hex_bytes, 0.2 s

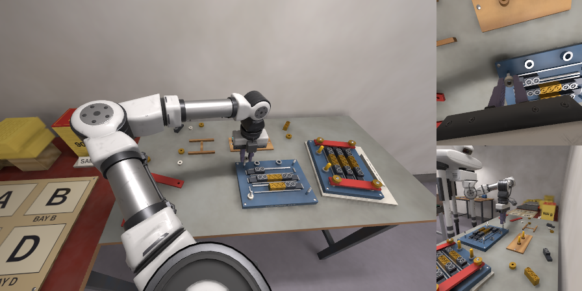R 103 471 402, 0 100 0, 100 0 8, 18. Base. Camera 552, 0 71 70, 100 0 0

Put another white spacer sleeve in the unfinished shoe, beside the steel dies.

80C7F6834800800800E2E800800800
